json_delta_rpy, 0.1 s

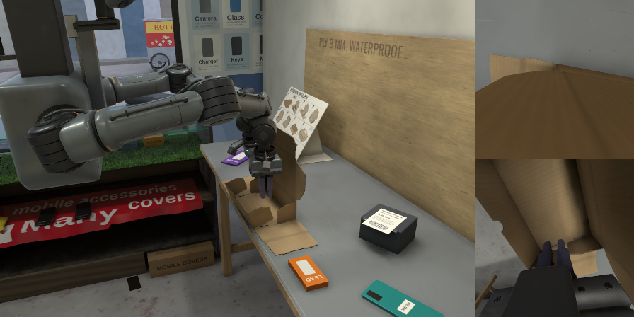R 567 -73 95, 1 0 -100, 99 -12 1, 11. L 609 108 77, 17 0 -98, 6 -100 1, 0. Base. Camera 207 -1049 637, 25 89 -37, 96 -28 -3

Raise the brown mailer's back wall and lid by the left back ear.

{"right": {"position": {"x": -10.4, "y": -16.2, "z": 0.7}, "rotation": {"roll": 0.0, "pitch": -0.2, "yaw": -1.4}, "grip": 0.00}}
